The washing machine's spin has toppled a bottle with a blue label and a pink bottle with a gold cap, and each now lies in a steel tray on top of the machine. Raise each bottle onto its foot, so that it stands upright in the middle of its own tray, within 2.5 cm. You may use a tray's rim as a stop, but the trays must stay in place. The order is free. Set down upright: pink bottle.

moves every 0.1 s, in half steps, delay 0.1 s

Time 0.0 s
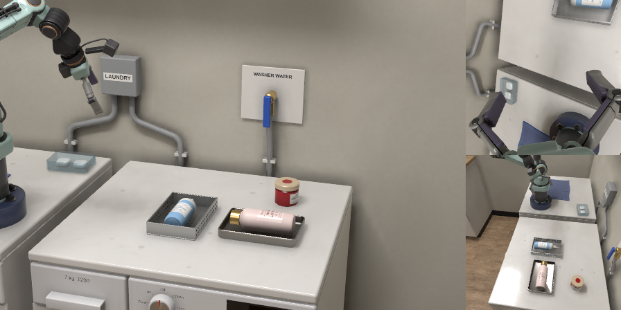C521 R431621640530586542522536410092e371589579

hold
R516510498498504498500
R540524497496508497500
R572540493493514493500
R598552492491520489500
R616562489488524487500e581506516
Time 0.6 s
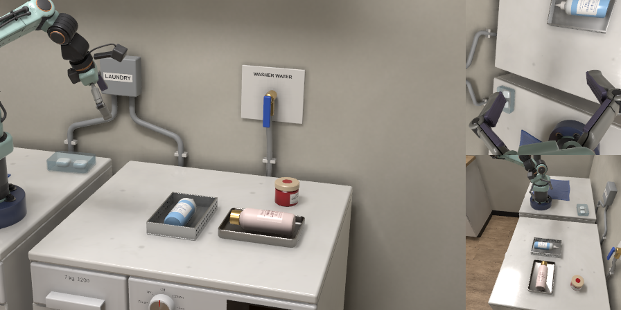C521 R438625640534586538519534408092e374589579

R624566488486526486500e591512519
R629568487486526486500
R629568487486526484491
R631568487486526484500
R629568487484526482482
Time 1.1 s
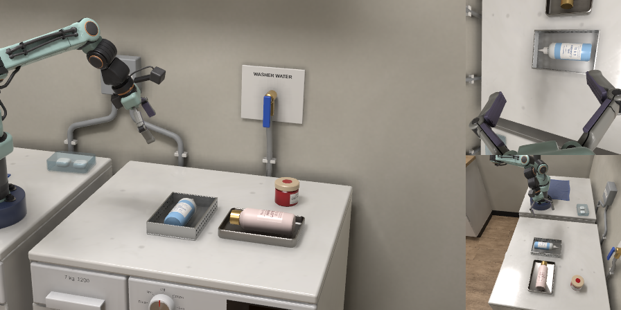C521 R462638637547585524505524403091e392591583

R629568487484528482500
R629570487481528480490
R629572487479530480500
R629572487477530479500e592530573
R625574486475528481500
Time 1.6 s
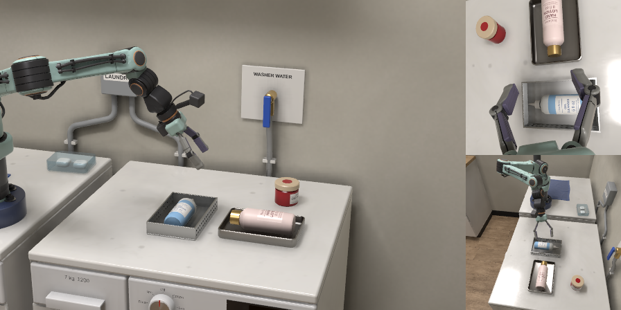C521 R488652634560580504489513401065e410597592

R619574485475526481500
R601572487480522484500e570546576
R577566490485516490500e553538566
R552548493491510493500e534522548
R528528496
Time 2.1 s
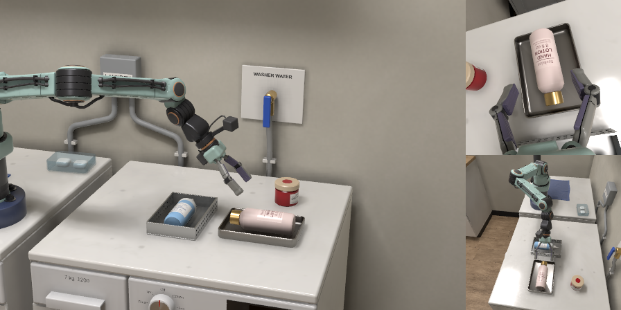C521 R509666632566573483474501403065e426605607

hold
hold
hold
R502504500
R510522497
R519544493
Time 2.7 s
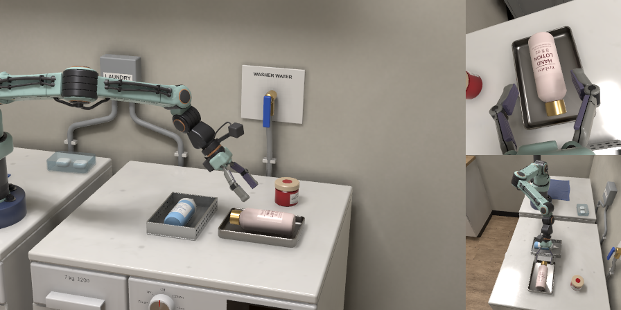C521 R511668631567572481473500404065e428606610

R527560490e514536518
R529566490e517534524
R527562490e515532526
R523556491e513534523
R519546493e511528521
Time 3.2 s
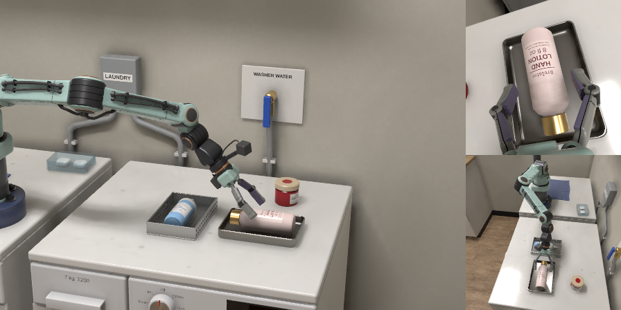C521 R516679630567572481473500404065e431613614

R514536496e508518519
R508524497e506508515
hold
hold
R502500500500500500474
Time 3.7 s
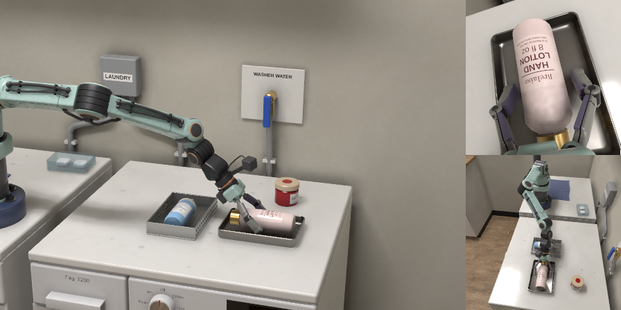C521 R519686629567572482473500404065e433616617

hold
hold
hold
hold
hold
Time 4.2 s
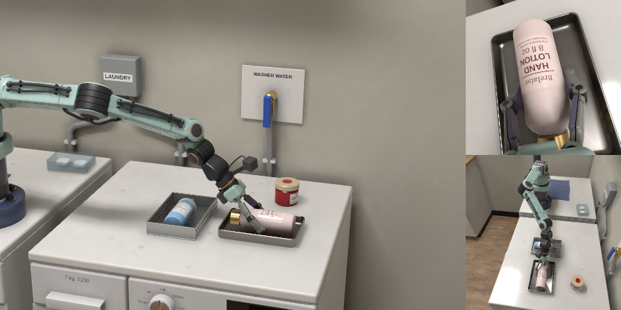C521 R519686629567572481473500404046e433616618

hold
R500500500500500500492
hold
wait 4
R500486498498498500500
R500468498496496501500
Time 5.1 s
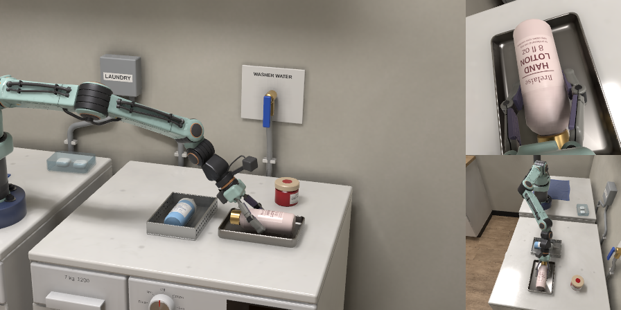C521 R519686629567572481473500404046e433616618

R502444498490490501500
R502428500484482504500
R502420500475474507500
R502422500469470508500
R502434500467466508500
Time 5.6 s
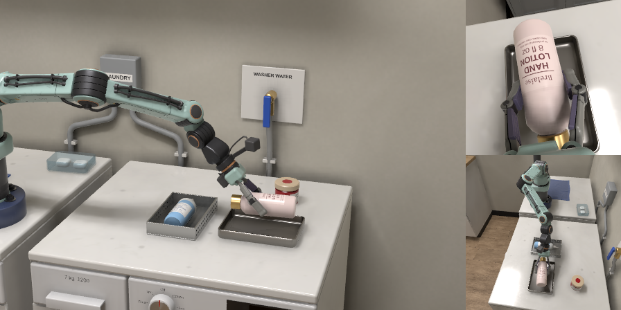C521 R519674628567572481483490402046e432609617

R502452500465462509500
R502470498457456512500e498464518
R500486500447446515500e501472522
R500494500434434517500e503482520
R500498500424422520500e502492512
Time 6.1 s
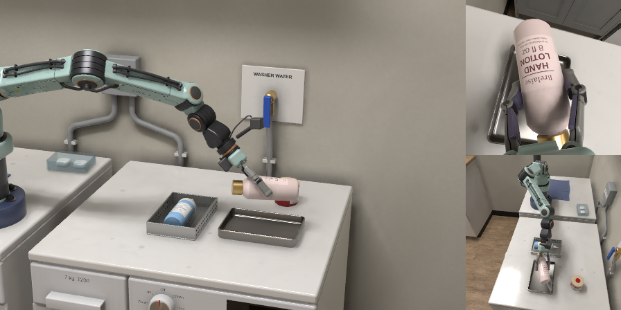C521 R519667628567572480514462409046e431601620

R500498500414414523500e501498508
R500498500409408526500e502500504
R500498500405404528500e502504504
R500500500405404528500e502502504
R500500500405402530500e502502504
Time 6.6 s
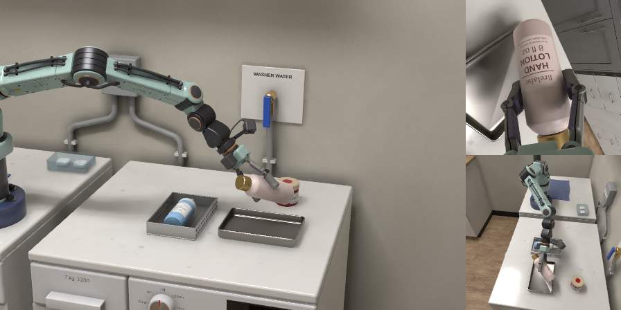C521 R519667628567571478564430469046e431600621

R500500500405404530500e501500506
R500498500407406530500e501500504
R500498500411410528500e501500504
R500498498419418527500e500500502
R500500500428428523500e500502500
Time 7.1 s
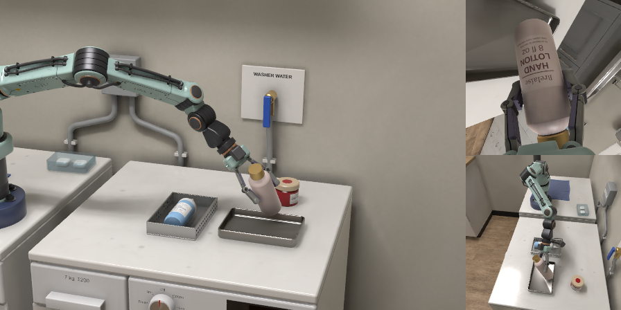C521 R519667628567570476569453555046e432600622

R500502500442442520500e502502502
R500506500454454516500
R500512500461462513500
R500516500467468510500
R500516500473474510500e504512501
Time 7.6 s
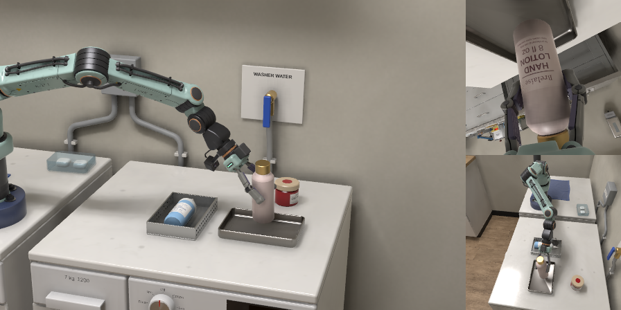C521 R520668628567570475545488588046e432600623

R500514500481480507500
hold
R502504500
R500502500498498500500
hold
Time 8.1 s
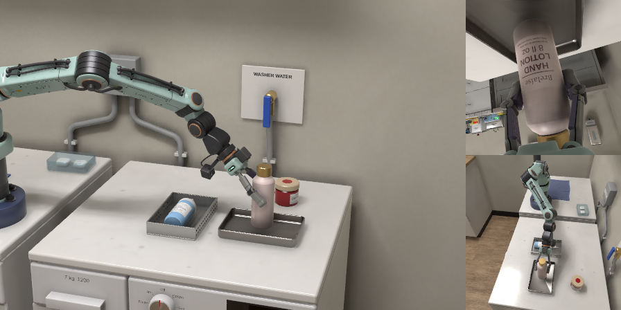C521 R520670628567569475536499593046e433602623

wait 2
R500500500
R500504500
R500508500
R500510500
R500510500
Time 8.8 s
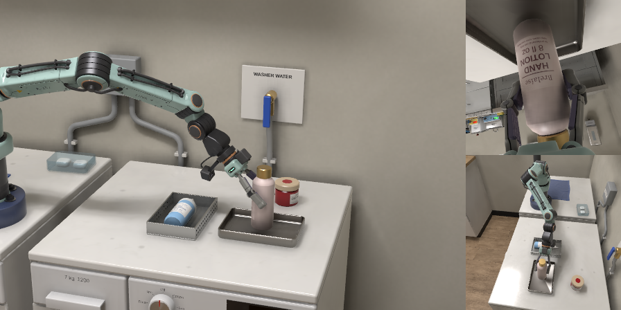C521 R520671628567569474536500593046e433603623

R500510500
R500510500
R500510500
R500508500
R500506500
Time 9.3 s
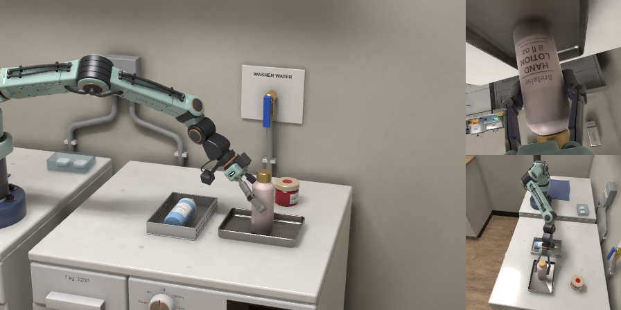C521 R520673628568569474536500593046e433604623

R500498500
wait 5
R500500500500500500527
hold
hold
hold
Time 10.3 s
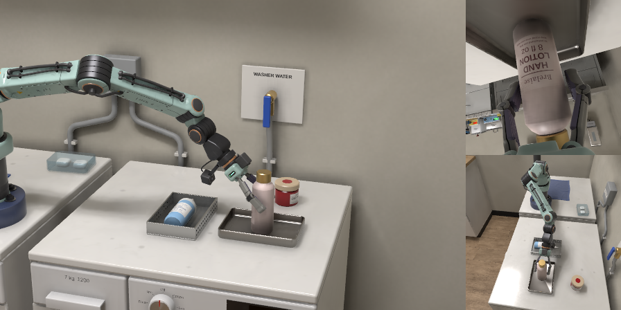C521 R520673628568569474536500593060e433604623

hold
hold
R496496502
R487480506
R473460510498500502500
R458438516495498505500
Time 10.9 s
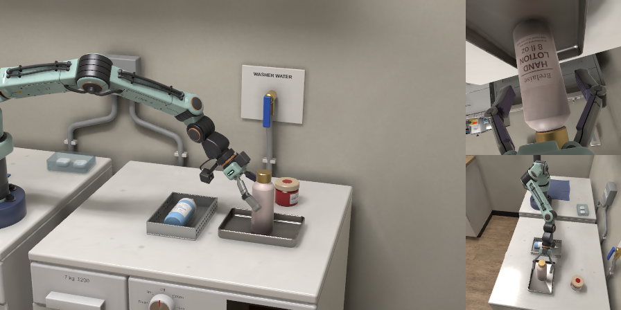C521 R519672629567569475535500594073e433604623

R446430519487494510500e475434493
R448436519478490517500e480444503
R456450516469484524500
R464466515465482529500
R468474514464480531500e502486528
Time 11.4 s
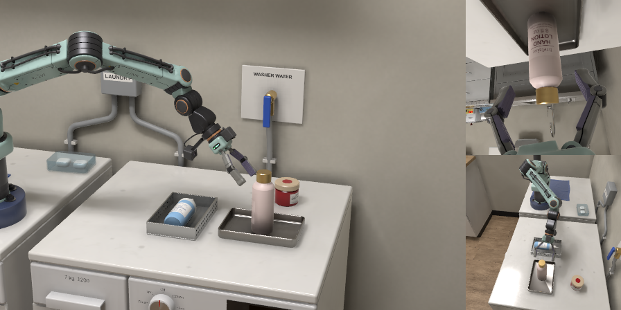C521 R509660632562572470529515595073e429592623

R469480512466480533500
R469484512468478532500
R469486512468476534500
R468490514470476534500
R468492514470476536500
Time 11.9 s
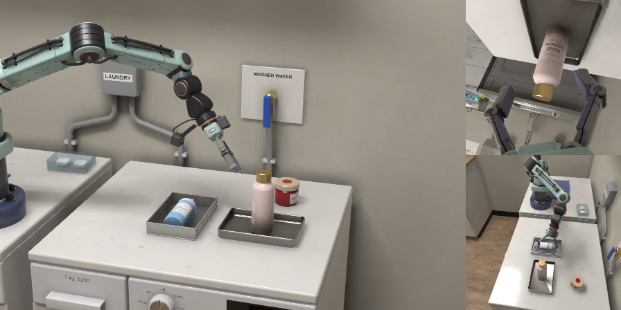C521 R503656635551577461508541591073e430589629

R466494514472476536500
R464496515475474538500
R464498517477474537500
R462502517477472537500
R462506517479472537492e501492536
